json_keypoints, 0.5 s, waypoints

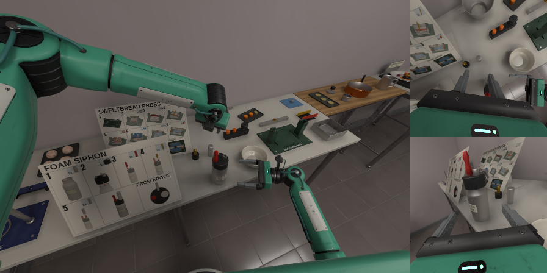R 521 -207 92, 30 94 -14, 95 -30 0, 108. L 621 -84 271, 43 -6 -90, -39 -91 -13, 45. Base. Camera 137 -10 705, 71 -7 -70, -10 -100 0
{"right": {"points": [485.3, -320.4, 108.5, 459.7, -187.8, 91.3, 582.2, -226.3, 91.8]}, "left": {"points": [569.4, -77.3, 379.3, 608.6, -113.5, 267.1, 633.8, -54.6, 275.5]}, "base": [0.0, 0.0, 0.000]}

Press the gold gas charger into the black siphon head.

{"right": {"points": [485.6, -320.1, 108.5, 460.0, -187.5, 91.2, 582.6, -226.0, 91.7]}, "left": {"points": [585.6, -7.1, 279.4, 660.1, -49.6, 189.4, 674.0, 13.3, 194.4]}, "base": [0.0, -0.1, 0.000]}
